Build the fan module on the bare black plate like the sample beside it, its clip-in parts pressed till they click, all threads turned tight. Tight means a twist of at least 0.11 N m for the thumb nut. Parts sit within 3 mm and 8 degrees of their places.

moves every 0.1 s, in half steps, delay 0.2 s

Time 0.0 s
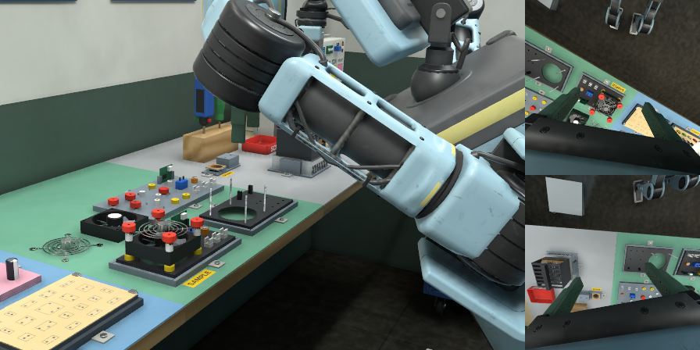C516 R526550607499600500484499401110e602508604 L495555502501600501483501401110e496516427

hold
B500499500
B501497499
B501493497
B502489495
B503486494
B503483492
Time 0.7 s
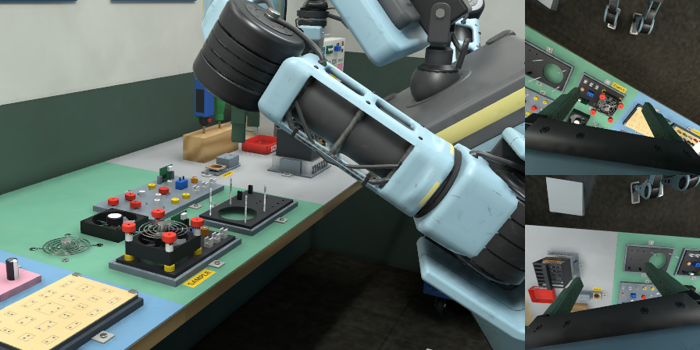C516 R527550609499600500483500401110e603508606 L495555505501600501483501402110e496516431

B503480491
B504477490
B505474489
B506472487
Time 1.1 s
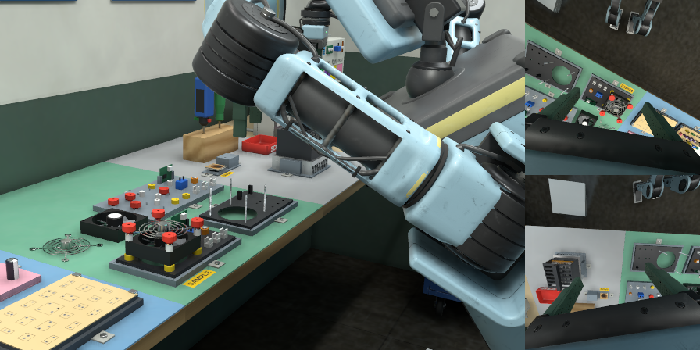C516 R530550618499600500481500402110e606508615 L496555515501600501480501402110e495516442

B506470486
B506467485
B506465485
B506464484
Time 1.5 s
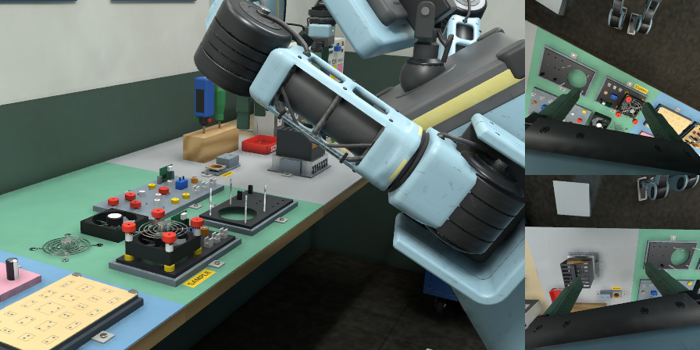C516 R536550634499600500477499403110e612508627 L497555532501600501476501403110e493516459

B506463483
B507462483
B507461483
B507460482
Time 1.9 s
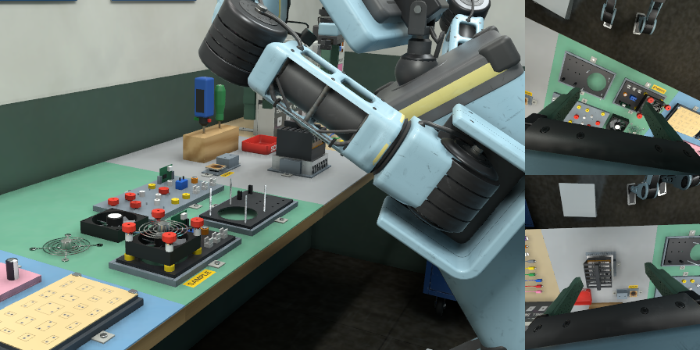C516 R544550653499600500472499404110e620508643 L500555553501600501472501404110e493516481

B507460482
B507460482
B507461483
B507462483
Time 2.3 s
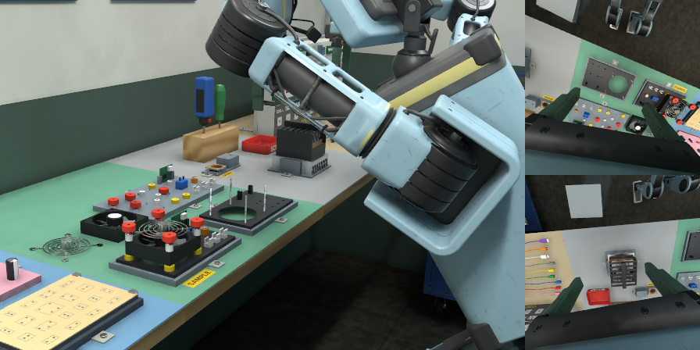C516 R554550673499600500467499406110e629508659 L505555575501600500467501406110e494516504

B507463483
B506465484
B506467485
B506468486
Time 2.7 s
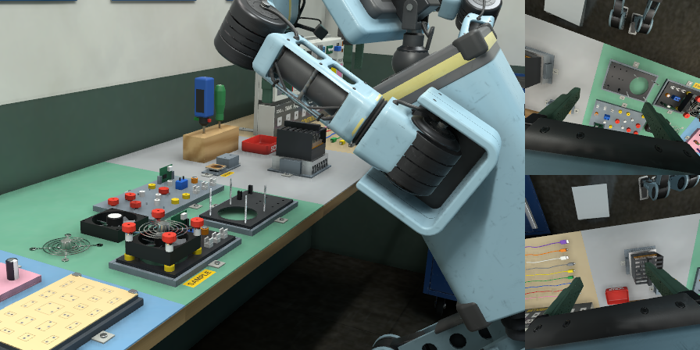C516 R564550691499600500462499407110e638508673 L510555597501600500462501408110e496516525

B505470487
B505472488
B505475489
B504478490
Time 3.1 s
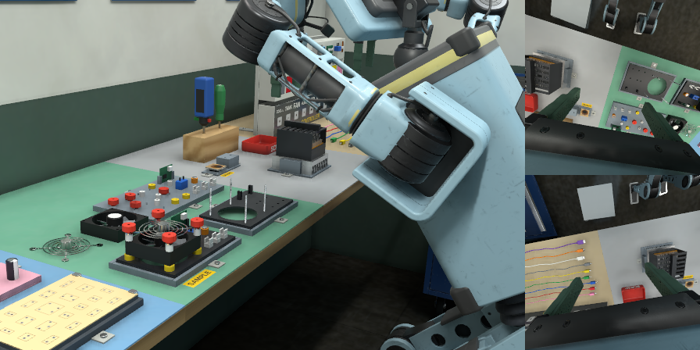C516 R573550706499600500458499409110e647508685 L515555614501600500458501409110e498516543

B503482491
B503485493
B502488495
B502491496
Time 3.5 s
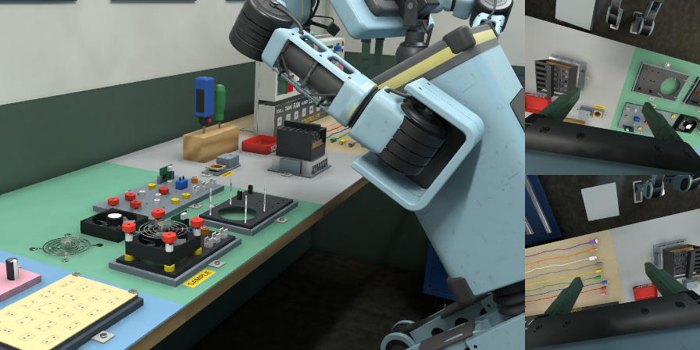C516 R580550716499600500456499410110e652508692 L520555625501600500455501410110e500516554

B501494497
hold
hold
hold
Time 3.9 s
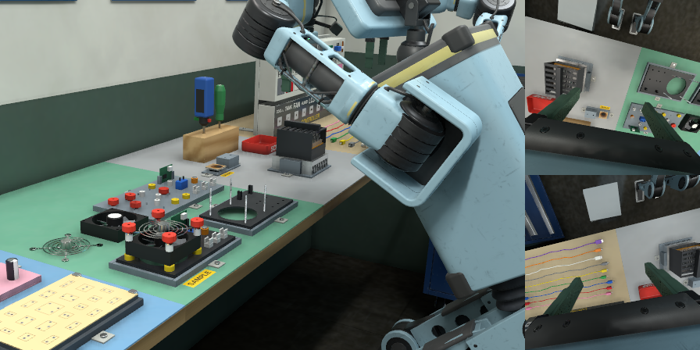C516 R582550720499600500455499411110e654508694 L521555630501600500454501411110e500516558

hold
hold
E502500
E517500
